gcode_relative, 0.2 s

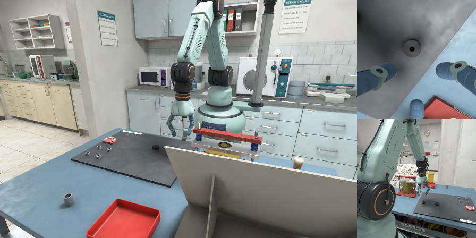R 434 -50 955, 1 -1 -100, -9 100 -1, 51, tips 0 -34 146, 29 17 147, -29 17 147. Base. Camera 1071 222 1262, -86 -39 -32, -41 91 0

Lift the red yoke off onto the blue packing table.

G91 G1 X7.0 Y11.5 Z23.7 A0.2 B0.0 C-8.0 S51.8
